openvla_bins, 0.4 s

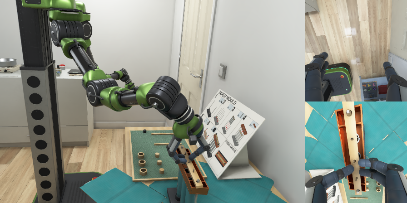R 107 184 702, 3 94 34, -99 7 -11, 9, tips 0 -13 128, 12 13 130, -12 13 130. L -206 -26 2057, -4 94 33, 99 8 -9, 126, tips 0 75 145, 12 -74 147, -12 -74 147. Base. Camera 1407, 5 -94 -33

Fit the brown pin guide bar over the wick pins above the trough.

128 129 128 128 128 128 0 128 128 128 128 128 128 128 128 128 128 128 128 128 128 128 255 128 128 128 128 128 128 128 128 128 128 128 128
